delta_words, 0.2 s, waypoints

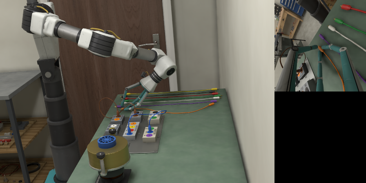R -132 649 1742, -77 64 2, 64 77 -2, 15, tips 0 -17 199, 11 6 198, -12 5 198. Base. Camera 664, -3 31 95, 99 11 0

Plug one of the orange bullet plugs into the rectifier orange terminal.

R right 1 up 4 close 1t500500500i500501500m500501500 B500500500
